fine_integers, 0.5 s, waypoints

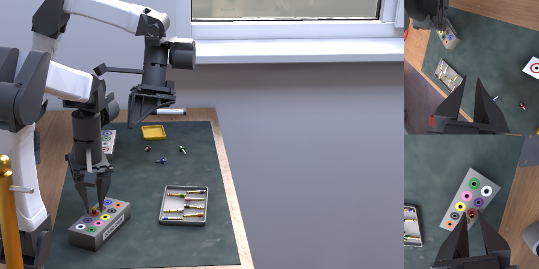R 201 -132 56, -1 0 -100, -100 -9 1, 24. L 312 85 140, -20 -50 -84, -8 86 -50, 22. Camera 135 -1302 767, 22 88 -43, 97 -24 1
20107,-13188,5592,23089,-21197,-167,2362,31168,8517,13994,398,-28252,7689,2200

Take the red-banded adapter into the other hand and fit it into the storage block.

19855,-13375,8387,23043,-21606,-328,2362,31170,8503,13996,397,-28255,7694,2199
